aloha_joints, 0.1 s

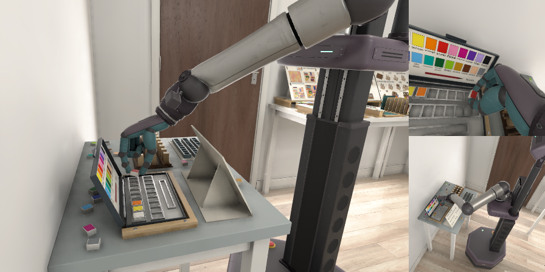R joints -43 100 -58 94 149 31 -52, 605 -48 50, 15 10 -98, 81 -58 6, 8, tips 15 30 124, 16 62 125, 7 43 71, -10 40 64, -21 39 58. Torso joints 849. Base. Camera 774 505 300, -52 -81 -28, -85 53 5
[-0.756, 1.746, -1.010, 1.638, 2.606, 0.538, -0.913, 0.08, 0.015, 0.030, 0.124, 0.016, 0.062, 0.125, 0.007, 0.043, 0.071, -0.010, 0.040, 0.064, -0.021, 0.039, 0.058, 0.849, 0.000, 0.000, 0.000]

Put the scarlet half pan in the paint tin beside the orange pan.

[-0.834, 1.841, -1.077, 1.586, 2.720, 0.720, -1.047, 0.05, 0.015, 0.032, 0.124, 0.016, 0.060, 0.125, 0.006, 0.043, 0.072, -0.010, 0.041, 0.064, -0.021, 0.039, 0.057, 0.849, 0.000, 0.000, 0.000]
